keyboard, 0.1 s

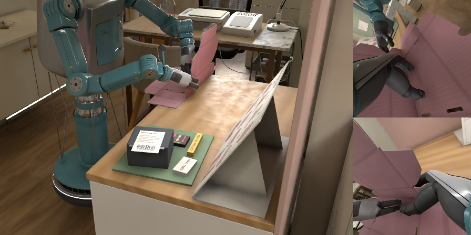R 48 595 1465, 25 40 88, 87 31 -39, 60, tips 15 10 124, 22 82 126, 4 86 126. L 71 643 1589, 34 94 1, 18 -8 98, 69, tips 15 -4 124, 20 -87 125, 4 -90 125. Base. Camera 1486, 0 47 88, 100 -1 0

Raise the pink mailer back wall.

R> a6 f2 w3 k1 l1 x3 middle 0 -1 0 L> z5 index 1 0 0
